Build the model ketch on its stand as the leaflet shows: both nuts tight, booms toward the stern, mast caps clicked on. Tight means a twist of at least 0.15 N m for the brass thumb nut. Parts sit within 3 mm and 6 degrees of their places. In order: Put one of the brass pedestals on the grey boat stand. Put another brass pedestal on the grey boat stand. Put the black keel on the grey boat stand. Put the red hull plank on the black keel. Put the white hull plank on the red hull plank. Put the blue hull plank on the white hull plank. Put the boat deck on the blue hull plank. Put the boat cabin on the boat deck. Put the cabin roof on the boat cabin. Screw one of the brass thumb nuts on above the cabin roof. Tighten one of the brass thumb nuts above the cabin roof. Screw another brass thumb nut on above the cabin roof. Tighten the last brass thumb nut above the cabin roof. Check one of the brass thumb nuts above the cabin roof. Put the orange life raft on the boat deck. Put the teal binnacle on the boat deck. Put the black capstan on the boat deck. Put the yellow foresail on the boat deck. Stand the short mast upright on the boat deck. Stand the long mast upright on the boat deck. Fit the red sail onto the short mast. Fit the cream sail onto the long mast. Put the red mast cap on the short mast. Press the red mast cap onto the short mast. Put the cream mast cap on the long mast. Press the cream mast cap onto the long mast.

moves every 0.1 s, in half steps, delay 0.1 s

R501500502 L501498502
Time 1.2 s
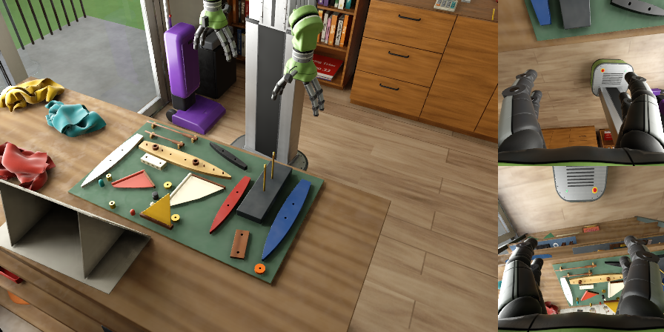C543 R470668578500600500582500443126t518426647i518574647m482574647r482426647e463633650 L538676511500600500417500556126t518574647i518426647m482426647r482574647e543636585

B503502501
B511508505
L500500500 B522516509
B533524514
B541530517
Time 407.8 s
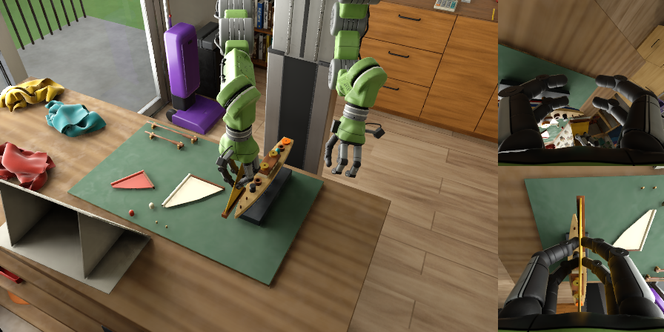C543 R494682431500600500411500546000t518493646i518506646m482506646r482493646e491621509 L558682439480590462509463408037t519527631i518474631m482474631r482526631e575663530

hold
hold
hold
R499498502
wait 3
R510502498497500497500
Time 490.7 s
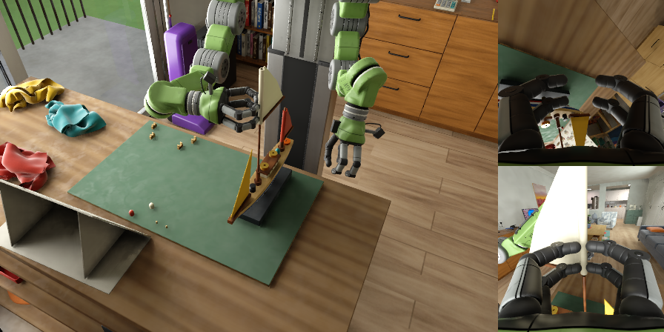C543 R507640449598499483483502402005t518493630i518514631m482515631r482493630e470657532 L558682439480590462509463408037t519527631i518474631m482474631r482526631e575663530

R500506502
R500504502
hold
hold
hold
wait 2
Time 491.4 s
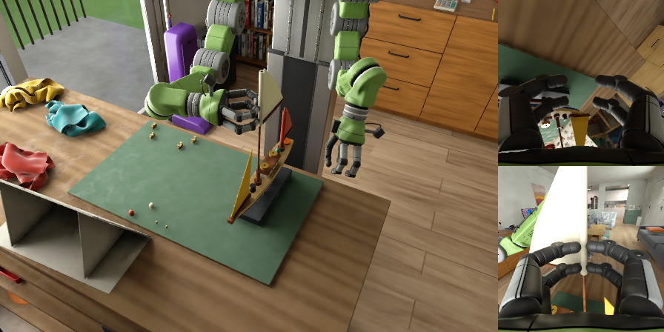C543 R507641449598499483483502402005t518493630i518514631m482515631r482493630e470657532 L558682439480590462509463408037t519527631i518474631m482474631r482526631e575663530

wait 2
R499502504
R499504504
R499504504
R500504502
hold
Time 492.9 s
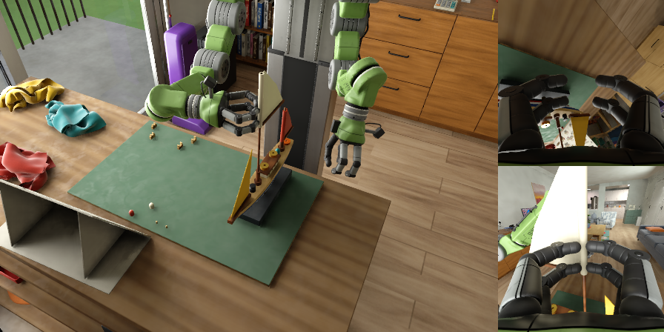C543 R507644449598499483483502402005t518493630i518514631m482515631r482493630e471658532 L558682439480590462509463408037t519527631i518474631m482474631r482526631e575663530

R504534509496498501500
R505536511495500503500
R504538509
R502538508497500503500
R502538508
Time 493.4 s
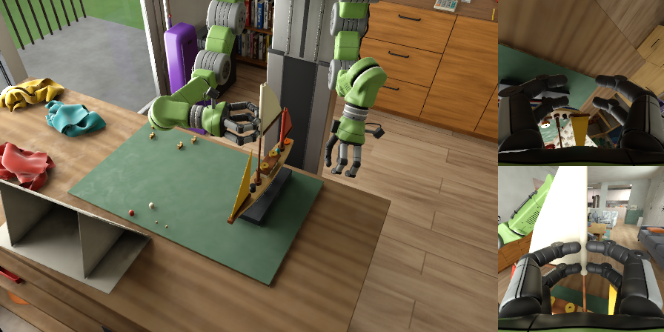C543 R508654451599500484484498401005t518493630i518514631m482515631r482493630e471660534 L558682439480590462509463408037t519527631i518474631m482474631r482526631e575663530

R501538504498500500500t501505496i499491495r499510494
R500538502
R500538500
R498538500
R499538502
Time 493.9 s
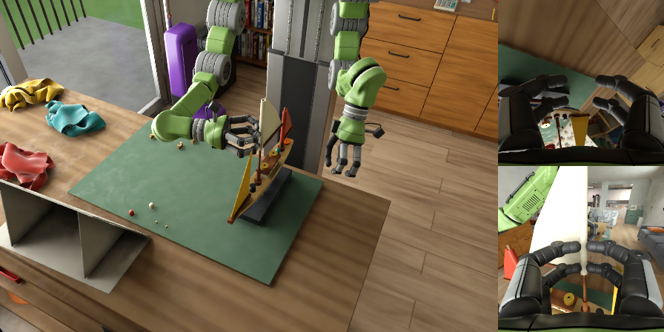C543 R508665451599500484484497401005t519493630i518514631m482515631r482493630e471660534 L558682439480590462509463408037t519527631i518474631m482474631r482526631e575663530

R500540502
R500538500
R498538500
R499538502t500502500r500511493
R500538502t499500501i500492496m500491496
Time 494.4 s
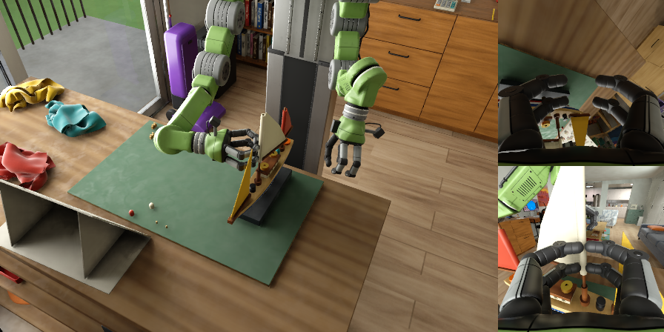C543 R508676451599500484484497401000t519497626i518512629m482513629r482491632e471659532 L558682439480590462509463408037t519527631i518474631m482474631r482526631e575663530

R500532502i500493496
R501522504
R501510506
hold
hold
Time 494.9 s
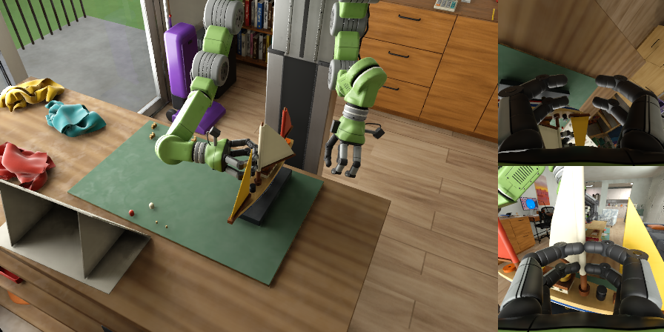C543 R507682450599500484484496401000t518497627i518511629m482512629r482491632e470658530 L558682439480590462509463408037t519527631i518474631m482474631r482526631e575663530

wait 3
R501502506t500499500i500494497m500493497r500511492
Rt500493502i500499499m500498499r500503495
Rt500486503i500505501m500504501r500493497
Rt500485504i500508502m500507502r500490499
Rm500507502r500489501
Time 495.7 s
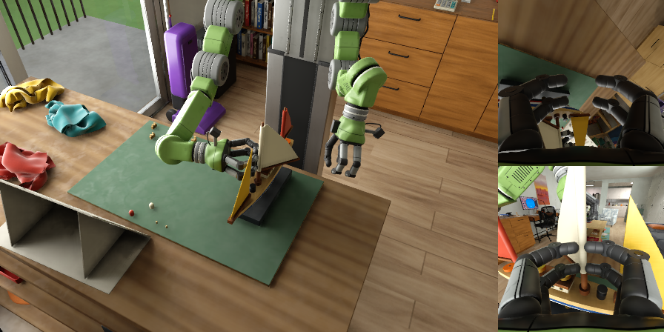C543 R508682451599500484484497401014t518485630i518515630m482516629r482487630e470658530 L558682439480590462509463408037t519527631i518474631m482474631r482526631e575663530

R500496502498500500500r500494501
Rm500501500
hold
hold
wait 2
R494498508 L493500504506490509500t500497500i500503500m500503500r500497500
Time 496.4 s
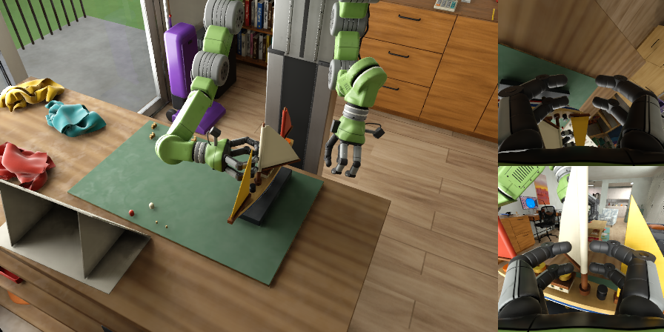C543 R508682450599500484484496401023t518480631i518519631m482519630r482481630e470658530 L558682439480590462509463408037t519527631i518474631m482474631r482526631e575663530

R486498512 L487502505515476519500t500495500i500505500m500505500r500495500
R473498517 L482504509524462531500i500505500m500505500r500495500
R461496524 L478504510532452539500t500497500i500505500m500505500r500495500
R448488531 L478504510539448540500t500498500i500505500m500505500r500495500
R439476536 L479502507542446539500t500498500i500505500m500505500r500495500
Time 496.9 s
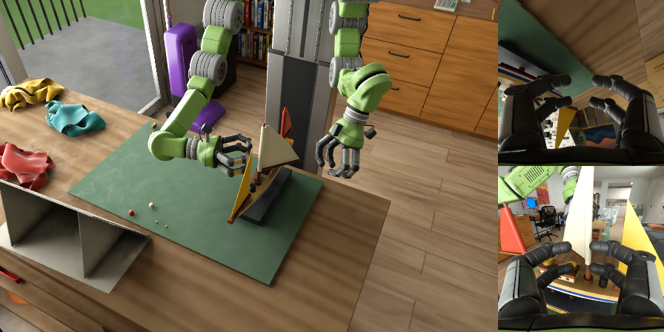C543 R499681455599500484484496401023t518480631i518519631m482519630r482481630e467660534 L553683441466591475549494413024t519521631i518481631m482481631r482519631e576658527

R436466532 L479502507546446536500t500497500i500505500m500505500r500495500
R439460529 L482504509547448534500t500496500i500505500m500505500r500495500
R446460525 L483504506551448531500t500496500i500505500m500505500r500495500
R457464519 L483504506554450528500t500496500i500505500m500505500r500495500
R476478510 L483504506557450523500t500496500i500505500m500505500r500495500
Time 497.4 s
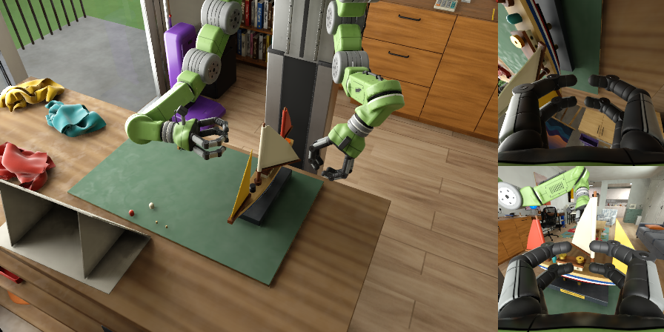C543 R483672462599500483483496401023t518480631i518519631m482519630r482481630e461660538 L547684443446584495577547457012t519516631i518488631m482488631r482512631e577650521

L485504506559452521500t500496500i500505500m500505500r500495500
L485504506560454518500t500495500i500505500m500505500r500495500
L483504506563456515500t500495500i500505500m500505500r500495500e506482464
L481504507565458513500t500495500e505490460
R501498504e500502498 L483506506566460511500t500495500
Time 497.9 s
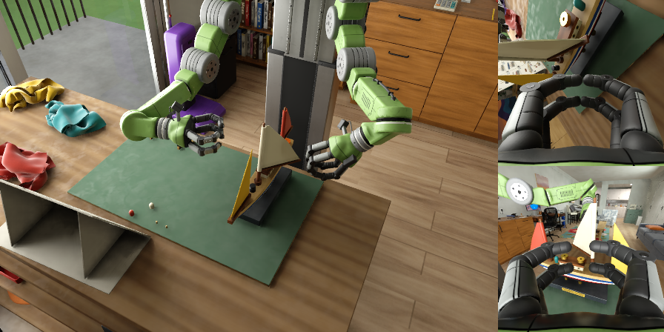C543 R482671462599500484484496401023t518480631i518519631m482519630r482481630e461660538 L541685445432571515573564525000t519509631i518495631m482493632r482506632e578644512

Re500506498 L481506507569464506500t500499499i500502499m500503498
L479506507571466503500t500498498i500505498m500506497r500494497
L479504507572468501500i500505497
Re499496496 L478506510572472499500e500492457
L480504509563478497500e498506466
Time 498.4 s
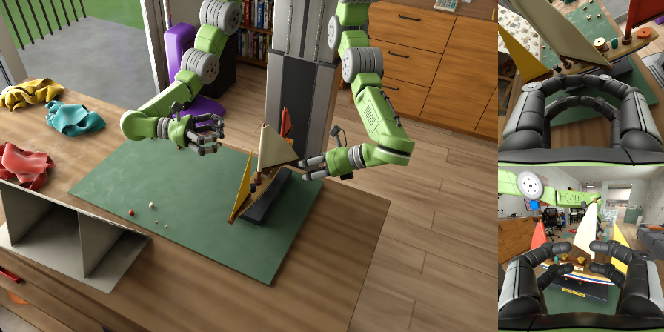C543 R482671463599500484484496401023t518480631i518519631m482519630r482481630e461660538 L535687447422553535554528579000t519508631i518496631m482494632r482506632e579639501

L482504509552482495500m500505497r500495497e497510472
Re500500498 L485504506538488495500i500503498r500496497e497512480
L489502505524494496500m500504497e497510486
L495500505510496500500e499504494
hold
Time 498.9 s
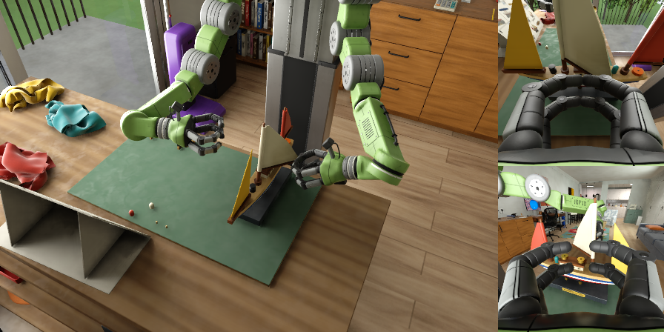C543 R482671463599500484484496401023t518480631i518519631m482519630r482481630e461661538 L532688448420543542546500589000t519508631i518495631m482494631r482506631e578641496

R500498502 L500498502500500500500
Lt500499499i500503498r500497498
Lm500503498
L499498504
L499498521
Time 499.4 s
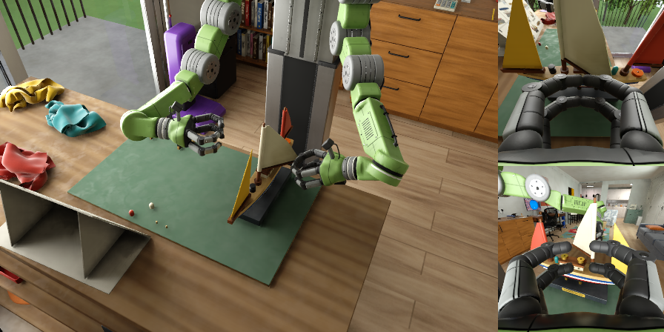C543 R482671462599500484484496401023t518480631i518519631m482519630r482481630e461661538 L532688448420543542546499589000t519508631i518496630m482494631r482506631e578641496

L499498537
L496498550
L490498554r500497498
L485498555e493512549
L480498552m500503498
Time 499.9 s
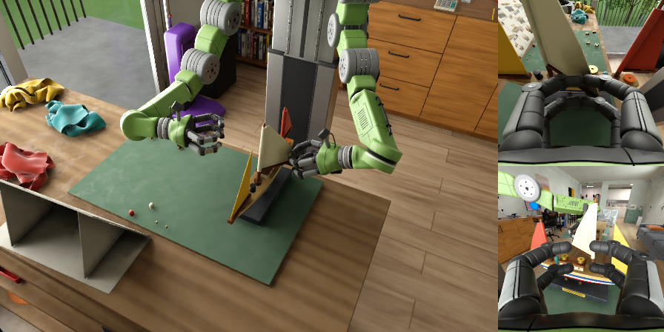C543 R482671463599500484484496401023t518480631i518519631m482519630r482481630e461661538 L530687460420543541546500589000t519508631i518496630m482494631r482506631e577642509

Re500498498 L476500547i500502499r500498498e492516545
Re500494498 L475500541m500502498e493520539
Re500494498 L477500534i500502498e495518530
Re500494498 L481500525e497514521
L484500518e497512515
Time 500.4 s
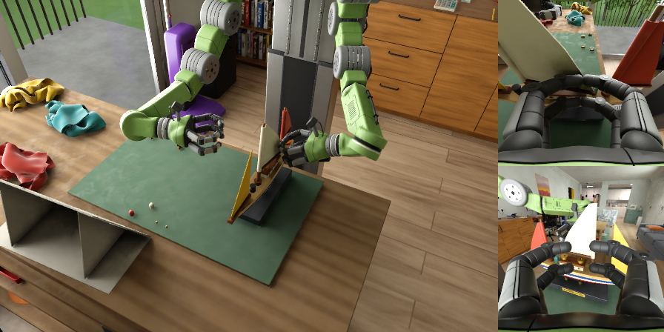C543 R482671463599500484484496401023t518480631i518519631m482519630r482481630e461660538 L524688470420543542546500589000t519508631i518495630m482494630r482506630e576646520

Re500498498 L487498515e497512513
L489498513
L491500513
hold
L499498504
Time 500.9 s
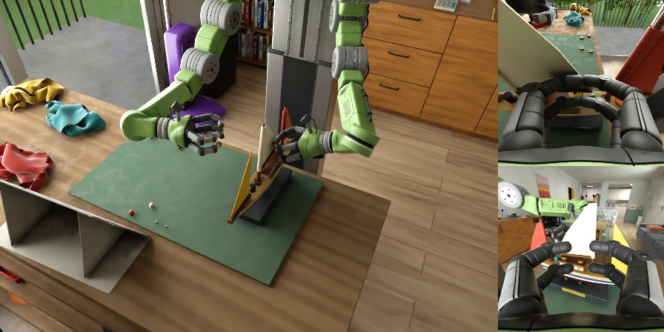C543 R482671463599500484484496401023t518480631i518519631m482519630r482481630e461660538 L521688473420543542546499589000t519508631i518495630m482494630r482506630e575648523

hold
hold
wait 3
L520498491
L544498477496500501500
L563490454485496506500
